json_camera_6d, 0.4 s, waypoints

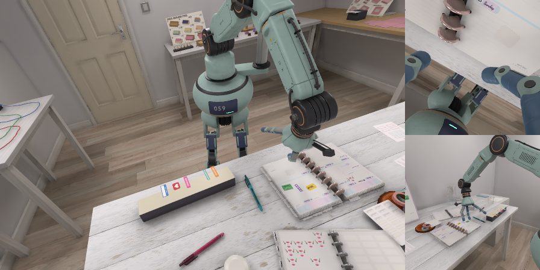R 307 50 685, 19 43 88, -94 35 3, 113, tips 0 -60 147, 18 10 147, -98 56 127. Base. Camera 1353, -14 -77 -62
{"arm": {"position": [0.307, 0.050, 0.685], "rotation": [0.294, 0.834, -0.467, -0.937, 0.349, 0.033], "gripper": 0.113, "thumb": [0.000, -0.060, 0.147], "index": [0.018, 0.010, 0.147], "middle": [-0.098, 0.056, 0.127]}, "base": [0.000, 0.000, 0.000]}

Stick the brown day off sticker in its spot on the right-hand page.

{"arm": {"position": [0.329, 0.050, 0.682], "rotation": [0.733, 0.501, -0.460, -0.653, 0.707, -0.271], "gripper": 0.113, "thumb": [0.000, -0.060, 0.147], "index": [0.019, 0.011, 0.147], "middle": [-0.097, 0.056, 0.127]}, "base": [0.000, 0.000, 0.000]}
